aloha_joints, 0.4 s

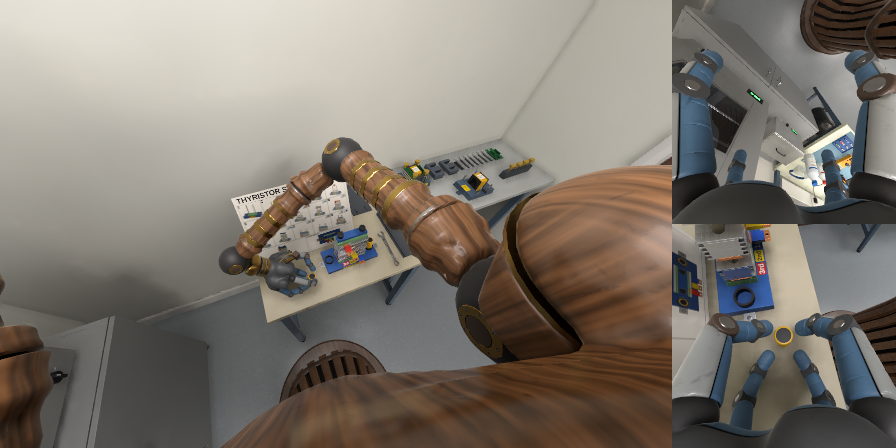R joints 1 78 -122 97 89 -99 -23, 434 -48 54, -15 -66 -74, -60 65 -47, 49, tips 0 -34 179, 34 0 178, 0 34 179, -34 0 179. L joints 7 110 59 143 -126 -91 -66, 128 527 514, 0 0 -100, 0 -100 0, 195, tips 0 110 179, 110 0 179, 0 -110 179, -110 0 179. Torso joints 477. Base. Head -22 55. Camera 104 -25 850, 53 -22 -82, -38 -93 0
[0.120, 1.927, 1.036, 2.499, -2.202, -1.580, -1.149, 1.00, 0.000, 0.110, 0.179, 0.110, 0.000, 0.179, 0.000, -0.110, 0.179, -0.110, 0.000, 0.179, 0.022, 1.363, -2.134, 1.685, 1.561, -1.732, -0.410, 0.25, 0.000, -0.034, 0.179, 0.034, 0.000, 0.178, 0.000, 0.034, 0.179, -0.034, 0.000, 0.179, 0.477, 0.000, 0.000, 0.000, -0.385, 0.958]

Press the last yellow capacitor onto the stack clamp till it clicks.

[0.121, 1.927, 1.038, 2.498, -2.202, -1.580, -1.149, 1.00, 0.000, 0.110, 0.179, 0.110, 0.000, 0.179, 0.000, -0.110, 0.179, -0.110, 0.000, 0.179, 0.035, 1.352, -2.154, 1.688, 1.541, -1.715, -0.411, 0.25, 0.000, -0.035, 0.179, 0.034, 0.000, 0.178, 0.000, 0.035, 0.178, -0.035, 0.000, 0.179, 0.477, 0.000, 0.000, 0.000, -0.383, 0.959]
